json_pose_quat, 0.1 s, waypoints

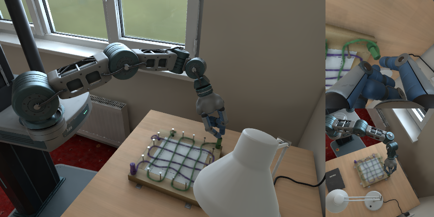R 718 134 104, 45 -25 -86, 74 -42 52, 0, tips 0 24 125, 12 0 158, 0 -17 91, -12 0 158. Base. Camera 670 -543 665, -21 79 -57, 97 25 0
{"arm": {"position": [0.718, 0.134, 0.104], "rotation": [0.231, 0.833, 0.484, 0.135], "gripper": 0.000, "thumb": [0.000, 0.024, 0.125], "index": [0.012, 0.000, 0.158], "middle": [0.000, -0.017, 0.091], "ring": [-0.012, 0.000, 0.158]}, "base": [0.000, 0.000, 0.000]}

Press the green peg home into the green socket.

{"arm": {"position": [0.721, 0.135, 0.097], "rotation": [0.229, 0.830, 0.490, 0.135], "thumb": [0.000, 0.029, 0.120], "index": [0.008, 0.000, 0.157], "middle": [0.000, -0.022, 0.090], "ring": [-0.008, 0.000, 0.157]}}
